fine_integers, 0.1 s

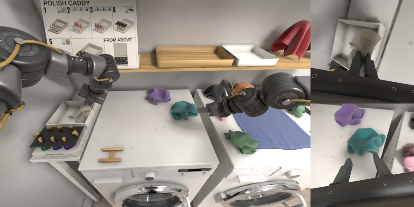R 567 -256 139, 63 35 -70, 48 -88 0, 51. L 659 318 114, 25 59 -77, 4 -80 -60, 11. Base. Head -3 41. Camera 134 -4 557, 75 -4 -66, -5 -100 0
56686,-25630,13862,-26420,-6780,-11195,5079,65929,31786,11396,-24765,612,-3285,1052,0,0,0,-520,7205

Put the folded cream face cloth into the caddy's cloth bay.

56697,-25680,13835,-26413,-6777,-11193,5079,65753,29229,10324,-24731,629,-3272,661,0,0,0,-506,7195
